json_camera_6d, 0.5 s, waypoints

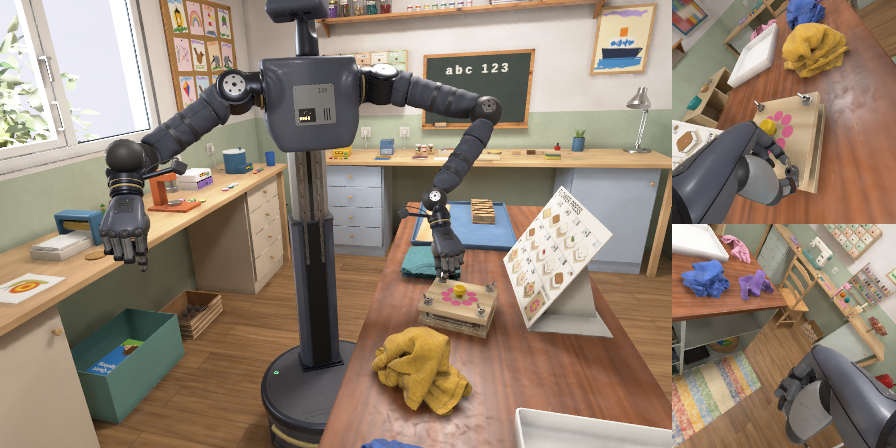R -376 80 819, 4 94 34, 23 32 -92, 0, tips 21 44 80, 17 48 125, 6 43 74, -10 40 66, -22 39 60. L 301 147 1197, 5 94 34, -18 -33 93, 8, tips 16 -30 125, 15 -63 125, 7 -44 74, -10 -40 66, -21 -39 59. Base. Camera 629, -5 -94 -34
{"right": {"position": [-0.376, 0.080, 0.819], "rotation": [0.972, -0.116, 0.207, 0.234, 0.318, -0.919], "gripper": 0.000, "thumb": [0.021, 0.044, 0.080], "index": [0.017, 0.048, 0.125], "middle": [0.006, 0.043, 0.074], "ring": [-0.010, 0.040, 0.066], "little": [-0.022, 0.039, 0.060]}, "left": {"position": [0.301, 0.147, 1.197], "rotation": [-0.983, 0.107, -0.150, -0.177, -0.331, 0.927], "gripper": 0.008, "thumb": [0.016, -0.030, 0.125], "index": [0.015, -0.063, 0.125], "middle": [0.007, -0.044, 0.074], "ring": [-0.010, -0.040, 0.066], "little": [-0.021, -0.039, 0.059]}, "base": [0.000, 0.000, 0.000]}

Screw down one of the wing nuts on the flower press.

{"right": {"position": [-0.376, 0.081, 0.819], "rotation": [0.972, -0.115, 0.207, 0.234, 0.318, -0.919], "gripper": 0.000, "thumb": [0.021, 0.044, 0.080], "index": [0.017, 0.048, 0.125], "middle": [0.006, 0.044, 0.074], "ring": [-0.010, 0.040, 0.067], "little": [-0.022, 0.039, 0.060]}, "left": {"position": [0.301, 0.147, 1.197], "rotation": [-0.560, -0.257, 0.788, 0.828, -0.225, 0.514], "gripper": 0.006, "thumb": [0.015, -0.032, 0.124], "index": [0.015, -0.063, 0.125], "middle": [0.006, -0.043, 0.074], "ring": [-0.010, -0.040, 0.066], "little": [-0.021, -0.039, 0.060]}, "base": [0.000, 0.000, -0.001]}
